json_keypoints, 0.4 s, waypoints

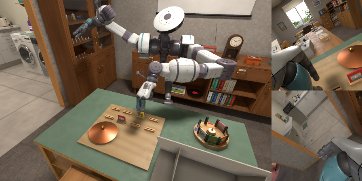R 490 -608 463, 86 -35 -37, -49 -78 -40, 119, tips 21 -14 152, 30 130 154, 6 130 155. L 842 -106 116, 23 -9 -97, -96 12 -24, 6, tips 21 -40 153, 23 -77 155, 9 -54 93. Base. Camera 1464 -16 648, -83 -16 -53, -19 98 0
{"right": {"points": [386.6, -565.3, 506.7, 523.8, -553.9, 490.4, 455.7, -661.7, 435.0], "thumb": [21.3, -13.6, 151.9], "index": [29.9, 129.6, 153.6], "middle": [5.7, 130.2, 154.5]}, "left": {"points": [814.3, -95.2, 232.5, 829.9, -104.3, 113.1, 854.6, -107.3, 119.4], "thumb": [21.1, -39.5, 152.7], "index": [23.5, -76.8, 155.0], "middle": [8.8, -54.3, 92.7]}, "base": [0.0, 0.0, 0.000]}

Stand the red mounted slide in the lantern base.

{"right": {"points": [386.2, -565.9, 506.1, 523.4, -554.1, 490.0, 455.9, -662.1, 434.4], "thumb": [21.2, -13.5, 151.9]}, "left": {"points": [839.1, -214.5, 218.7, 836.4, -215.6, 98.0, 861.8, -215.8, 100.1], "thumb": [21.2, -39.4, 152.7], "index": [23.1, -76.8, 154.9], "middle": [8.0, -54.4, 92.1]}, "base": [0.0, -0.1, 0.000]}
